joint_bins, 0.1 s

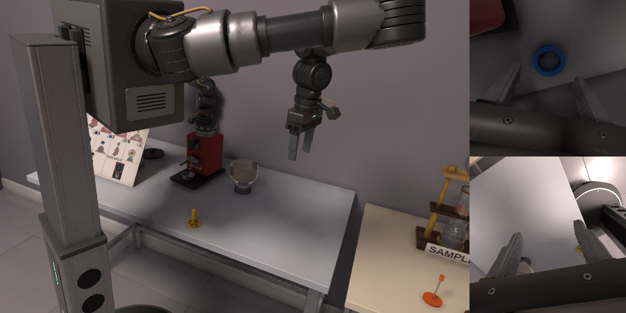R joints 112 51 -118 132 -73 3 68, 401 -330 347, 0 0 -100, -98 -17 0, 67. L joints 69 28 -104 47 -60 2 106, 593 371 79, 0 0 -100, 10 100 0, 69. Torso joints 909. Base. Camera -289 -832 703, 61 67 -42, 76 -65 6

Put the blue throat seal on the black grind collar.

128 128 128 128 128 128 128 156 124 121 126 114 131 133 123 161 128 128 128 128
